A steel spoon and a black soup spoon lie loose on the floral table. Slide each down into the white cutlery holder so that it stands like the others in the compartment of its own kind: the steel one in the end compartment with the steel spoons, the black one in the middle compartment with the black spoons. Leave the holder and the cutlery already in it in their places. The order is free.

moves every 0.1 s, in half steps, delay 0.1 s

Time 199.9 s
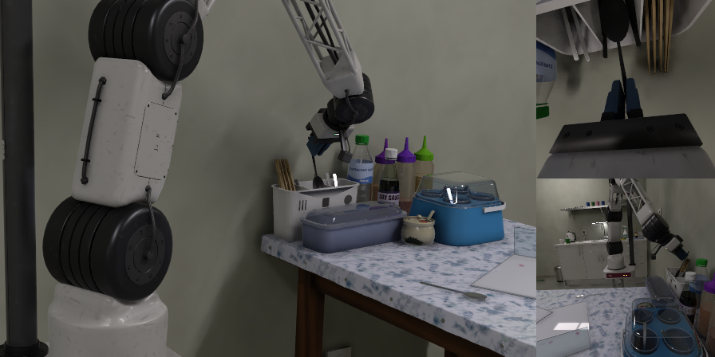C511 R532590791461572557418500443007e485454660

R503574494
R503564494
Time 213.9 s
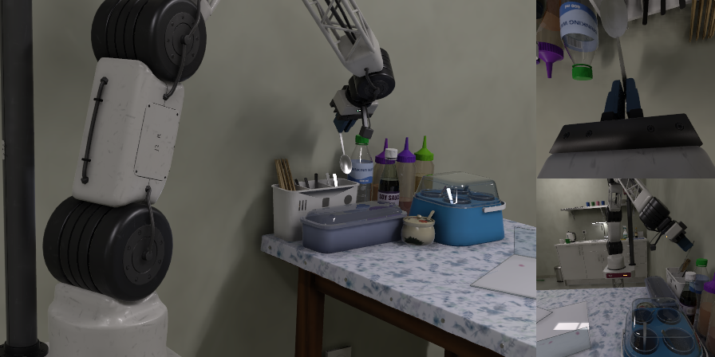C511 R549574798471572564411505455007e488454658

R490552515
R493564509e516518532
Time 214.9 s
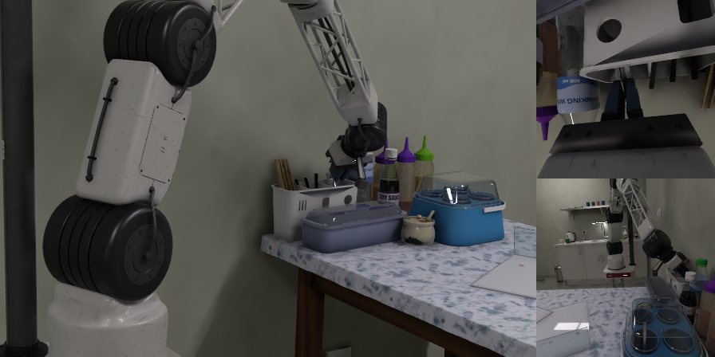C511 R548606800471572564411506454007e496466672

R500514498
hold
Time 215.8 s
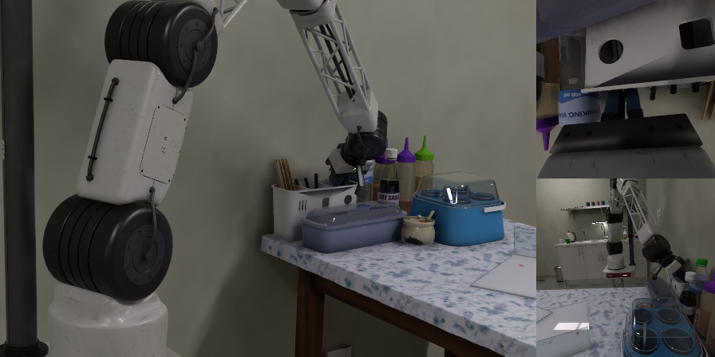C511 R548610800472572564411506454007e497468673

hold
hold
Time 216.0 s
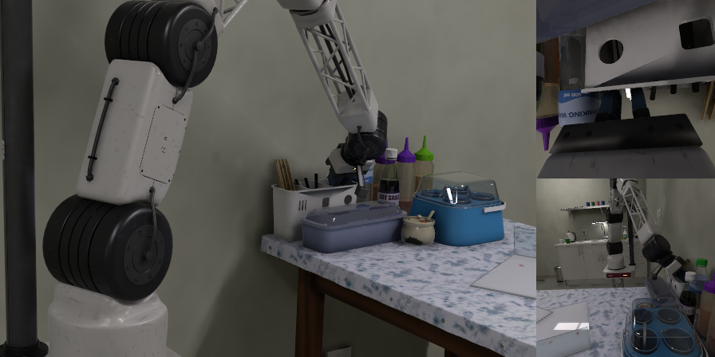C511 R548610800472572564411506454018e497468673

R502490496
R507472489
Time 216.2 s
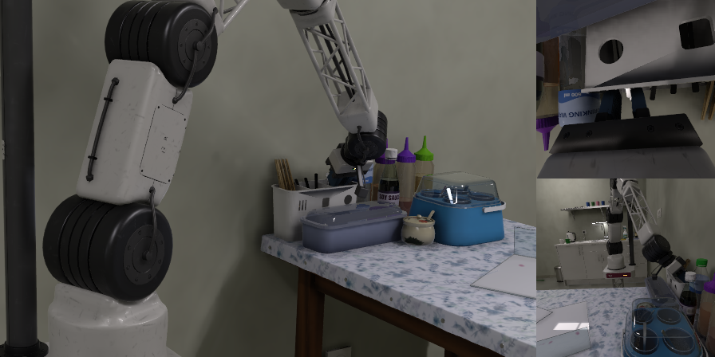C511 R548610800472572563411506454018e497468673

R515454478
R522444466
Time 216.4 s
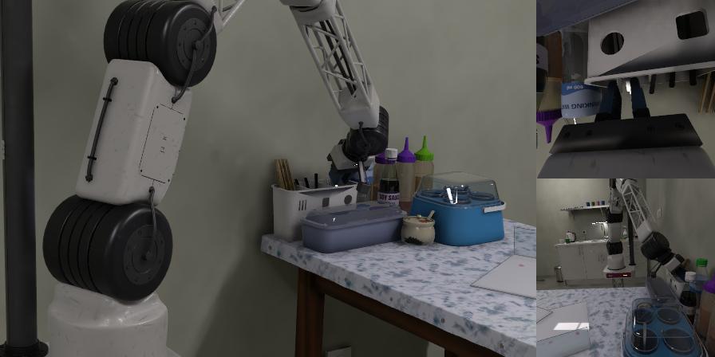C511 R549606798472572564412506454018e497466672

R532436456500500500540
R534436450500500500540
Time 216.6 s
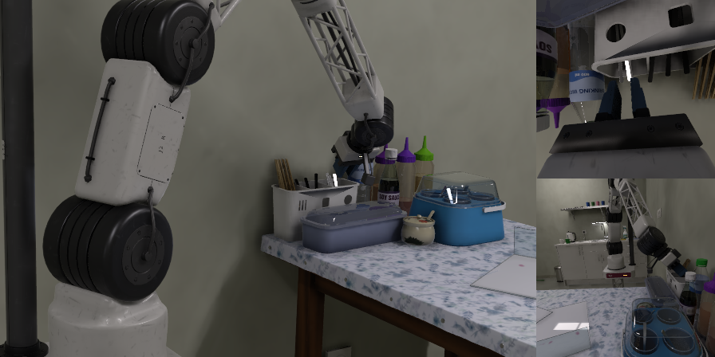C511 R551601795472572564411506454018e496463667

R537442448500500500540
R539446446500500500540
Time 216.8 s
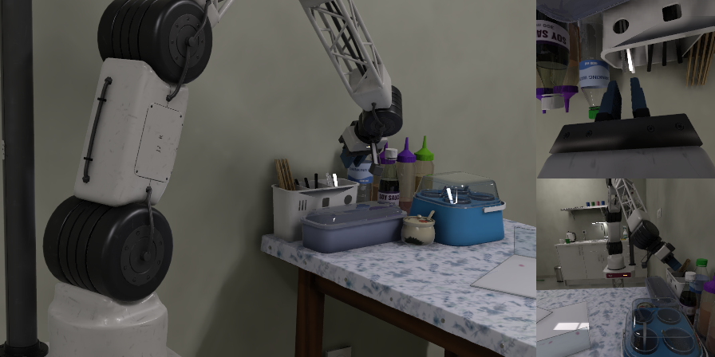C511 R555593789472572564411506454018e495459662

R535452448500500500540
R532456454500500500540
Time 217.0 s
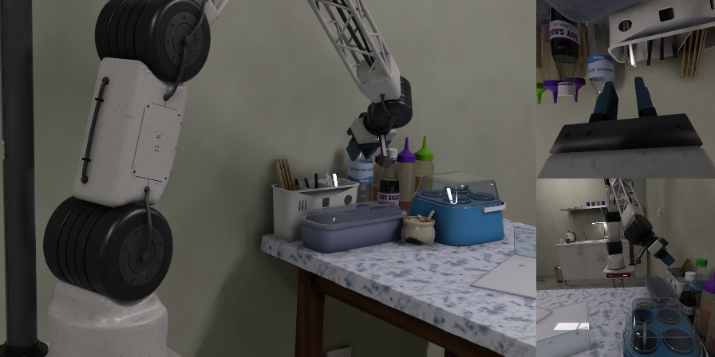C511 R560587783472572564411506454036e495457657

R522472466500500500540
R512486483500500500536
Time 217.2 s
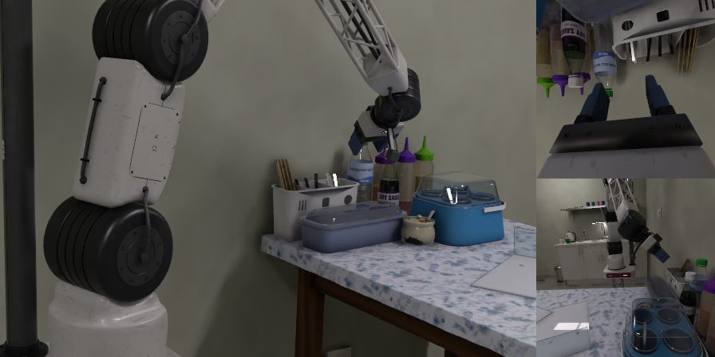C511 R562584779472572564411506454057e494454653

hold
hold
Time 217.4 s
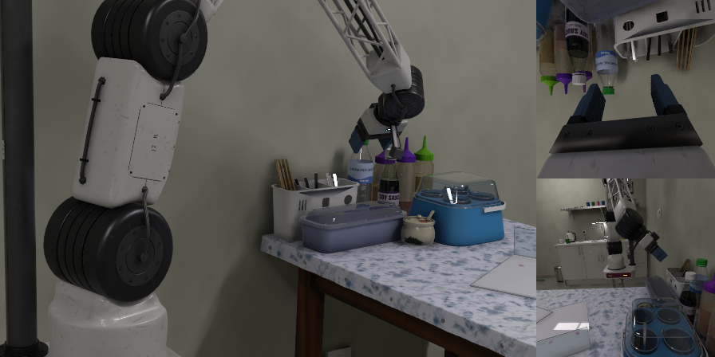C511 R563582777472571564411506454072e494453651

hold
hold
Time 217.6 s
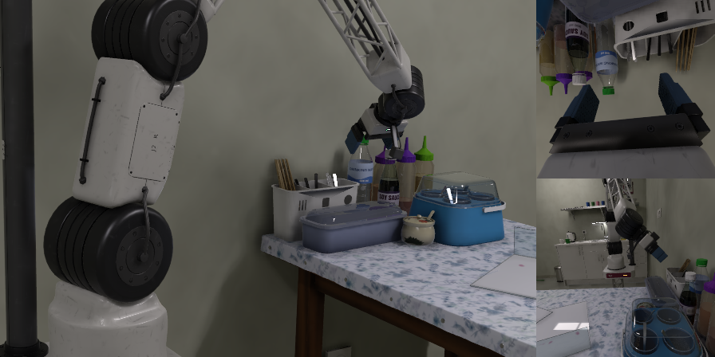C511 R563582777472572564411506454093e494454651

hold
hold
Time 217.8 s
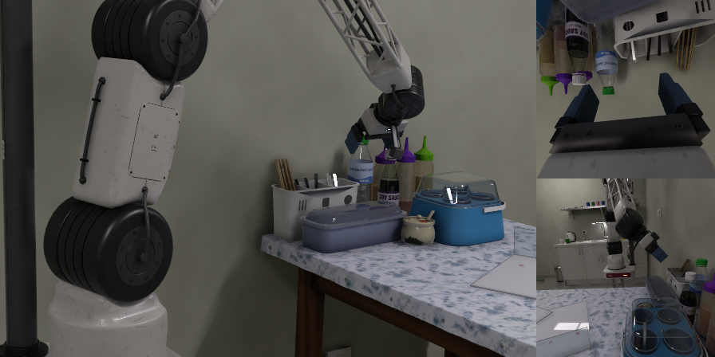C511 R563582777472572564411506454093e494454651

hold
hold
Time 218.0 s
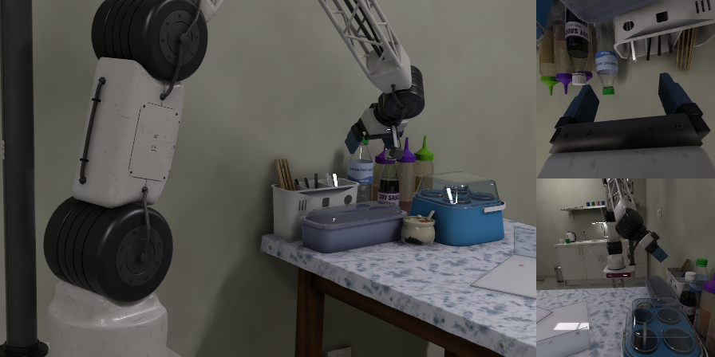C511 R563582777472572564411506454093e494454651

hold
hold
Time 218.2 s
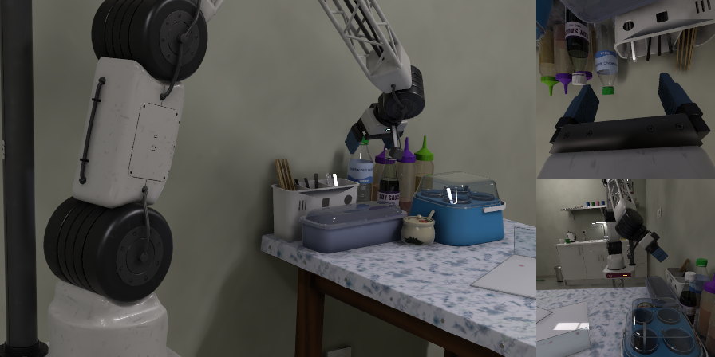C511 R563582777472572564411506454093e494454651

done
